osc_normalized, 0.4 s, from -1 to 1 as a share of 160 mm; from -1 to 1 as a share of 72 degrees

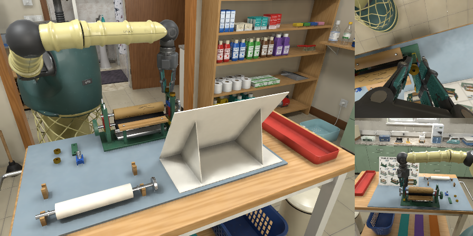R 735 52 1064, 0 -1 -100, 87 49 -1, 20. Base. Camera 1389 -724 1439, -54 70 -46, 79 61 0

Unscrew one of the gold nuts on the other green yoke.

[0.001, 0.005, 0.001, 0.002, 0.008, 0.617, 0.73, 0.000, 0.000, 0.000]
